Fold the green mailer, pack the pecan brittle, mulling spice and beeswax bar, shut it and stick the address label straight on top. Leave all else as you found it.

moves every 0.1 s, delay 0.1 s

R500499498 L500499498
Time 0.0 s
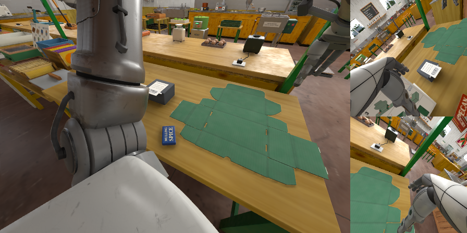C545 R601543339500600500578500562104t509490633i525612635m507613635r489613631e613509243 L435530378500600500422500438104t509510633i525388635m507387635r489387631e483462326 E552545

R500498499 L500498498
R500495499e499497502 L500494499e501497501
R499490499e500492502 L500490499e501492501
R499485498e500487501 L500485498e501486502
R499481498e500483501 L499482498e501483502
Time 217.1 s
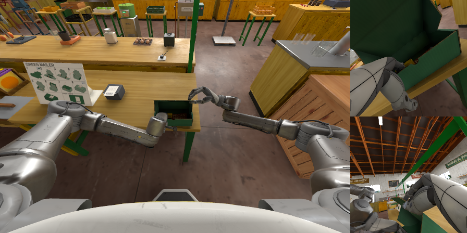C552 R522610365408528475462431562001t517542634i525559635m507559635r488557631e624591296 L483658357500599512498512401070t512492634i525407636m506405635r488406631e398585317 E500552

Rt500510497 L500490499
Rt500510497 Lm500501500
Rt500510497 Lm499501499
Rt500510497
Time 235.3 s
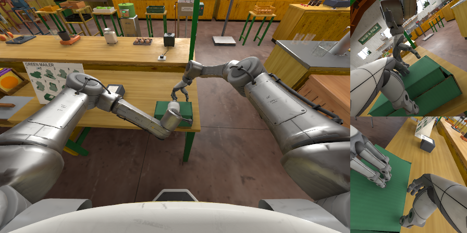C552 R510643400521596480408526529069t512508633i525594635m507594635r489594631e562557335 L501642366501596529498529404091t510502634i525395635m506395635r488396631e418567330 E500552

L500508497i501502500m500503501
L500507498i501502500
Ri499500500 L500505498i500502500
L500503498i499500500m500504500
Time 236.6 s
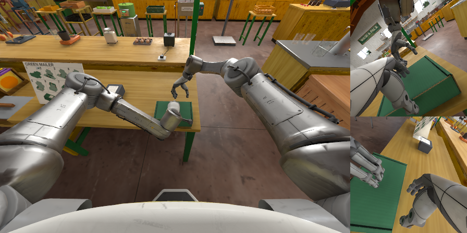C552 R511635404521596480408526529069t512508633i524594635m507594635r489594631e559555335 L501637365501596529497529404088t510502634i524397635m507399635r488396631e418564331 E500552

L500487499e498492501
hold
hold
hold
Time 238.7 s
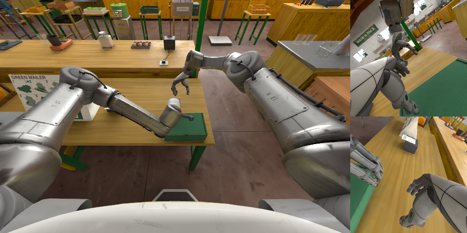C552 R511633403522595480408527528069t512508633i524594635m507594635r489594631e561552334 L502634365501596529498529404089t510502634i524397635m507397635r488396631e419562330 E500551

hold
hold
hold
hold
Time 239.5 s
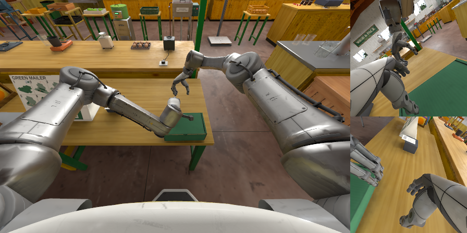C552 R511632404522596480408527528069t512508633i524594635m507594635r489594631e559553335 L501634366501596529498529404089t510502634i524397635m507397635r488396631e417562331 E500552

R506488491500499501500t501504500i501497500m500498500r500497500 L487490502500501499500i500503500m500503500r500503500
R512478482501498502500t501507500i501494500m500494500r500494500 L472483504500503498500t501496499i500507500m500506500r500507500
R522480471502497504500t501510500i500491500m500491500r500491500 L457488507500504497500t501493500i501509500m500509500r500509500e449483484
R527492461502496505500t502510501i500490500m500490500r500490500 L449500508500505496500t502491500i501510500m500510500r500510500e444490477
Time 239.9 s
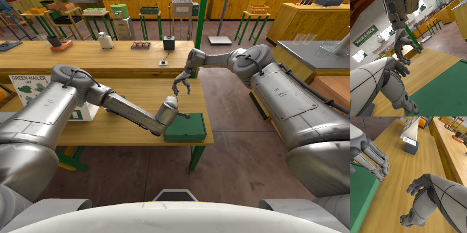C552 R514627400520596482407525527060t513514633i525590635m507590635r489590631e571542334 L494630367503596529495529404081t511499634i524402635m507401635r488401631e405558327 E500552

R531500457502495507500t500500501i500499500m499500500r500495500 L445509509500506495500t502490500i500510500m500511500r500510500e442494471
R531502458502493508500t500508499i500495499m500498499r500495500 L444512509501505495500t502490500i500510500m500511500r500511500e445499467
R533500458503492509500t500499500i500498500m500498500r500499500 L444512509504504496500t502490500i500511500m500511500r500511500e450503465
R533496457503492509500t500503500i500496500m500496500r500497500 L444510507507503496500t502490500i500511500m500510500r500511500e455507463
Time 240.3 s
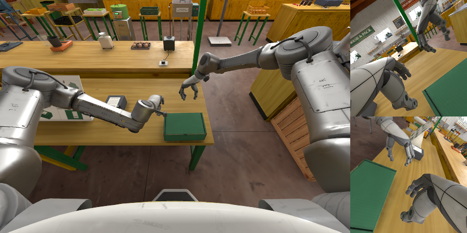C552 R526627384512598487403515520045t514522634i525582635m506584635r489581631e596536327 L472634371511595529490530405056t512487634i525415635m507415635r488415631e382557315 E500552

R533491457503492509500i500497501m500496501 L444508503511501497500t502490500i500511500m500510500r500510500e458510461
R532490459502493508500t500508499i500497500m500499500 L444506499515498497500t502490500i500505500m500505500r500505500e464515461
R528495464501494506500t502521495i499489498m500495499 L444505495517496498500t501492500i500504500m500505500r500504500e469518461
R523503471500496505500t500501500i500498500m500499500 L444505492518495499500t500494499i499505499m500503499e474516463
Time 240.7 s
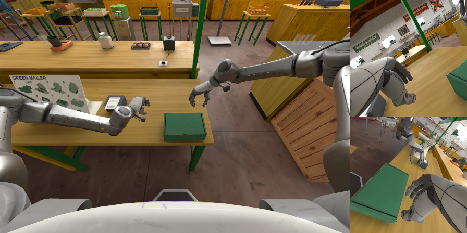C552 R537624369503600493401504511040t514523634i525579636m506580635r489579631e613535318 L452636373515589542491544411034t514476634i525426635m507426635r488426631e370560303 E500552

R516512481500497503500t499493501i500503500 L445505490519495500500t500501500i500501500m500501500r500501500e478513466
R509516490t498489502m500501501 L445505489519495500500t500499500i500500501m500501500r500501500e483512470
R503511496 L446505487519494501500t500492498i500503499m500502499e486510474
L446505487519494501500t502480494i499511496m500506498e490511478
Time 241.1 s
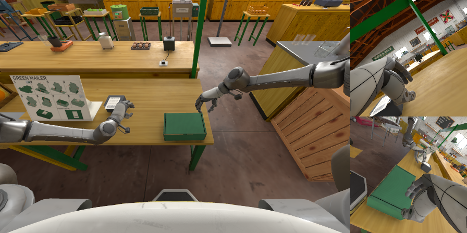C552 R544629361498600494400499507038t514524634i525578635m506579636r489579631e622539311 L426638370511574567497568426027t515471634i525428636m507428635r488428631e358565285 E500552

Ri500500501 L447506488519494501500t500501501i500499500m500499501e494515482
L447508491519494501500e497518486
L452511496517495502500m500497501e502521493
L459514502515496502500e506523499
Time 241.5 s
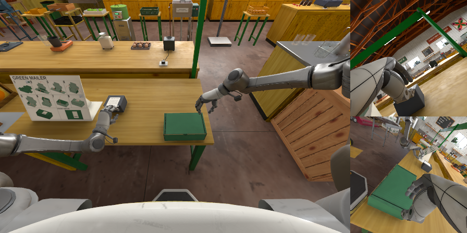C552 R544629361499600493400499506039t514523634i525579636m506579636r489579631e622539312 L406640367504556583500583444021t516467633i525430635m507429635r488428631e356569279 E500552

L473514508510497501500
L486513511506498501500
L496507509
hold
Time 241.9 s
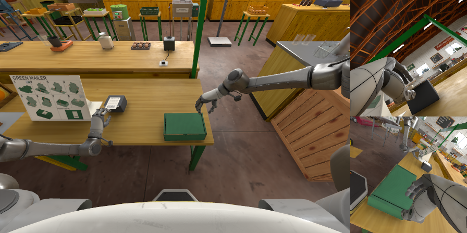C552 R544629361499600493400499507039t514523634i525579636m506579636r489579631e622539311 L393646370500542591500591458026t515470634i525429635m507428635r488428631e359579280 E500552

L501499499
hold
hold
hold
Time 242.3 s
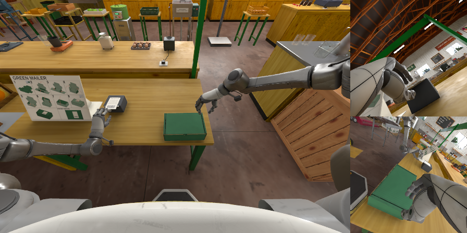C552 R544629361499600493400499507039t514523634i525579636m506579636r489579631e622539312 L393647371500542591500591458026t515470634i525429635m507428635r488428631e359579280 E500552

R500500500
R500500501 L501499500
hold
hold
L500498499
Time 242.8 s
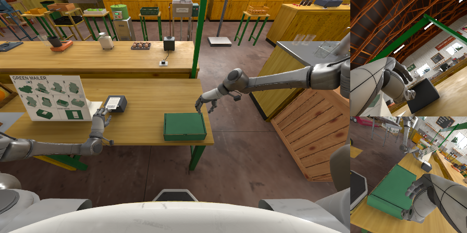C552 R544629362499600493400499506039t514523634i525579636m506579636r489579631e622539312 L393647371500542591500591458026t515470634i525429635m507428635r488428631e359579280 E500552

hold
L500498503
L499498511
L498497517500501500500
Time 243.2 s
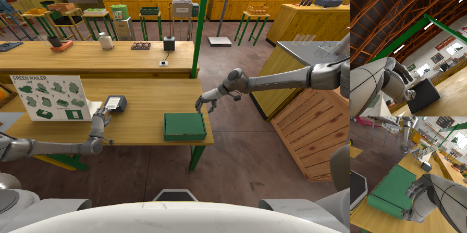C552 R544629362499600493400499507039t514523634i525579636m506579636r489579631e622539312 L392646373500542591500591458026t515470634i525429635m507428635r488428631e360579281 E500552

L498497519
L499497518
L501498516
L501498512
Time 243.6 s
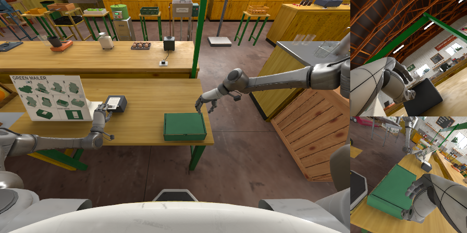C552 R544629362499600493400499507039t514523634i525579636m506579636r489579631e622539312 L392646381501542591500591458026t515470634i525429635m507428635r488428631e362579284 E500552

L500499506
hold
L501498499
L501498499
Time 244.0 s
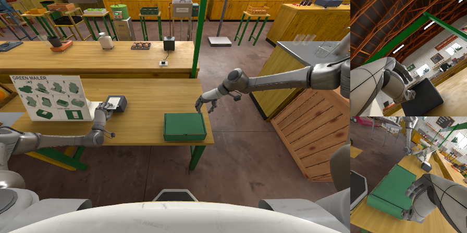C552 R544629362499600493400499507039t514523634i525579636m506579636r489579631e622539312 L391646382501542591500591458026t515470634i525429635m507428635r488428631e362580284 E500552

hold
Lt500498500i500501500m500501500
Lt501495500i500504500m500504500r500504500
Lt501494500i500505500m500505500
Lt501495500i500505500m500505500r500505500
Lt501496500i500505500m500505500r500505500
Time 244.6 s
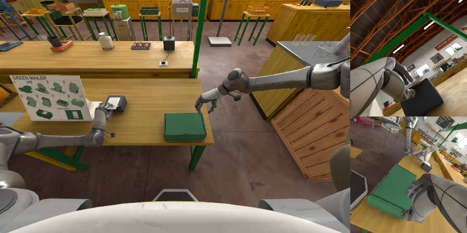C552 R544629362499600493400499507039t514523634i525579636m506579636r489579631e622539312 L392646383500542591500591458018t516466634i525432635m507432635r488431631e362580284 E500552

Lt501496500i500505500m500505500r500505500
Lt501496500i500505500m500505500r500505500
Lt501496500i500505500m500505500r500505500
Lt501496500i500505500m500505500r500505500
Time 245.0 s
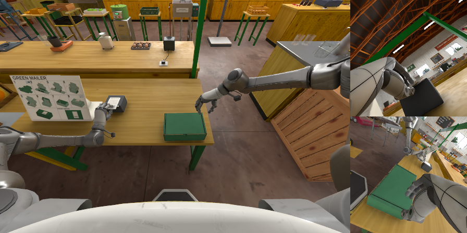C552 R544629362499600493400499507039t514523634i525579636m506579636r489579631e622539312 L392646383500542591500591458005t517460634i525439636m507439635r488438631e362580284 E500552

Lt501496500i500506500m500505500r500505500
Lt500499500i500502500m500501500r500505500
Lt500495498i499502498m500501499r500505500
Lt501490496i499504497m500501498
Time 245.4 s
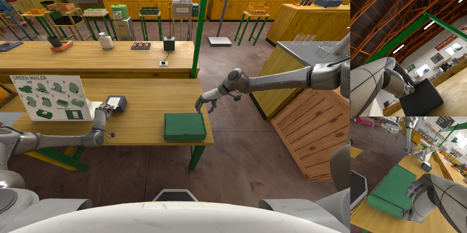C552 R544629362499600493400499507039t514523634i525579636m506579636r489579631e622539312 L392646383500542591500591458000t517459635i525443636m507442636r488444631e362580284 E500552

Lt501491497i499504498r500502499
Lt501491497m500503499r500503499
Lt501492498i499504499
Lt501492498
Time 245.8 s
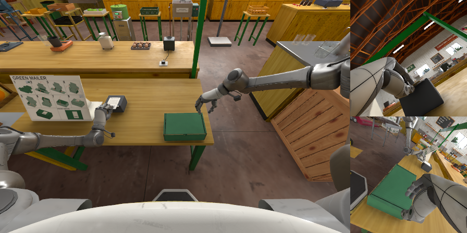C552 R544629362499600493400499507039t514523634i525579636m506579636r489579631e622539312 L392646383500542591500591458000t517457634i525443635m507442635r488445632e362580284 E500552

Lt501492497
L500496500498500500500t501491497
L501491501496500500500t501492497e497487503
L501487502495500500500
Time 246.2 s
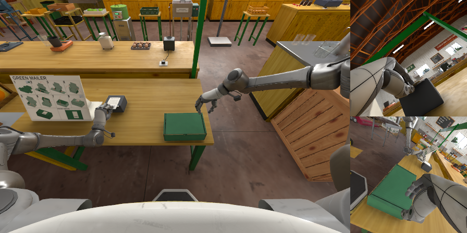C552 R544629362499600493400499507039t514523634i525579636m506579636r489579631e622539312 L392645383500544590499590456000t517457634i524443635m507443635r488445632e361577285 E500552

L501486503495500499500t500492497m499501499r501503498
L501485503496500499500t500493498
L501484504t500493498
L501482505499500500500t500494498m500502499r500501500
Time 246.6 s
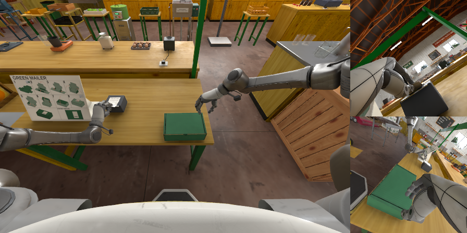C552 R544629362499600493400499507039t514523634i525579636m506579636r489579631e622539312 L392640384500550587500587450000t518456634i524443635m506443635r489447631e359571284 E500552

L501480506t500494498r500499500
L501478505501500500500t500494498r500499500
L500475504504500500500t499496499
L501473503506500500500t499497499i500503499r500499500e499491502
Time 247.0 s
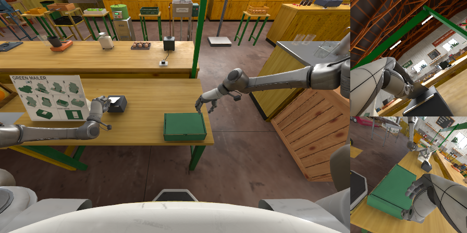C552 R544629362499600493400499507039t514523634i525579636m506579636r489579631e622539312 L392633386500550587500587450000t518456634i525443635m506443635r489447631e358567283 E500552

L500471501508500500500t499497499m500501500e499493501
L500479500507500500500t499496499e500496501
L501490499t499496499
R501500499 Lt499496499i499502499m500502499r500499500
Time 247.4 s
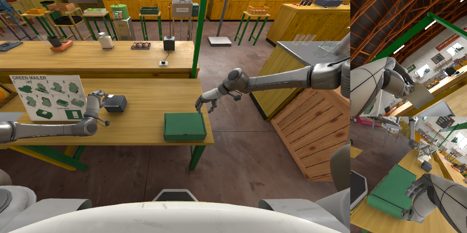C552 R544629362499600493400499507039t514523634i525579636m506579636r489579631e622539312 L392622387500541591500591459000t517456634i525443635m506442635r489446631e357564283 E500552

Lt499496499
L502499499t499496499
L517495496t499497499
L537490493t499497499i500503499r500499500
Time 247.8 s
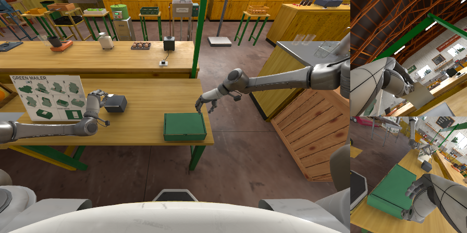C552 R544630362499600493400499507039t514523634i525579636m506579636r489579631e622539312 L392622387500541591500591459000t518456634i525442635m506443635r489445631e357564283 E500552

L551487491t499497499e507506511
L557488491t498497499e510509515
L558489491t498497499i499503499e513512518
L558490491t498497499r500499500e515515519
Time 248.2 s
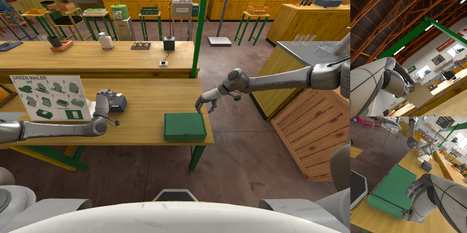C552 R544629362499600493400499507039t514523634i525579636m506579636r489579631e622539312 L413617384500541591500591459000t517456634i525443635m506443635r489444631e360567288 E500552

R500499499 L557489491t498497499e518516521
L556488491t498497499e520517522
L557488491501501500500t498497499e524518524
L557490489t498497498r500499500e527521524
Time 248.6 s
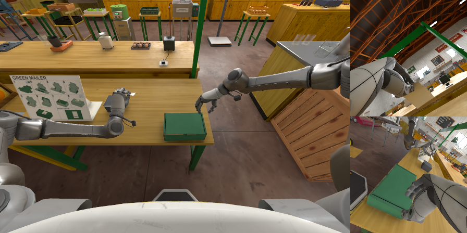C552 R544629362499600493400499507039t514523634i525579636m506579636r489579631e622539312 L433614381500541591500591459000t517456634i525443635m506443635r489443631e366572294 E500552

L557493486t498497498e530524523
L555497482502500500500t498496499e534527522
L554500479t498496499e537530520
L554503477502500500500t498496499m500501500r500499500e540531518
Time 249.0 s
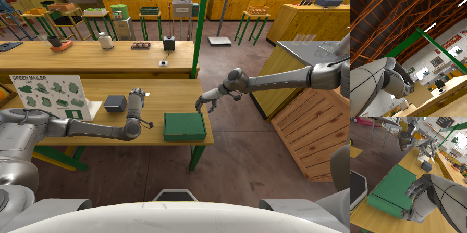C552 R543630362499600493400499507039t514523634i525579636m506579636r489579631e621539312 L459611375500539592500592461000t517456634i525443635m506443635r489442631e381585305 E500552

L553506475502501500500t498496499e543532515
L552507474503501500500t498496499e544536508
L551509473503500500500t498496499e543544498
L550509472503500500500t498496499m500502499r500499500e543548489
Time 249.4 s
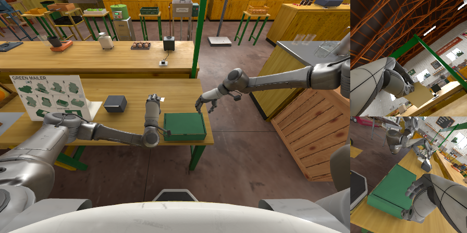C552 R543629362499600493400499507039t514523634i525579636m506579636r489579631e621539312 L481614365500536593500593464000t517456634i525443635m506443635r489441631e399600309 E500552

L549510471503500500500t498496499e544547483
L549511471503501500500t498496499e545544480
L548512471503501500500t498496498e546538480
L548513472503501500500t498496498e546535477
